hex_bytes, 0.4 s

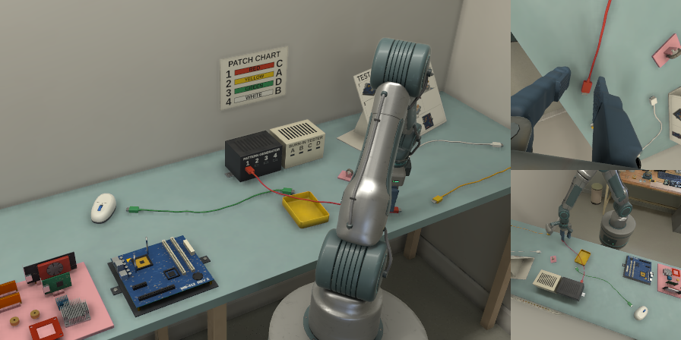R 400 1031 1425, 1 97 24, 6 -24 97, 41. Base. Camera 1909, 1 56 83, 100 -2 0

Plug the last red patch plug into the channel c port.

7AB8098D07F67D7815AF0800800800
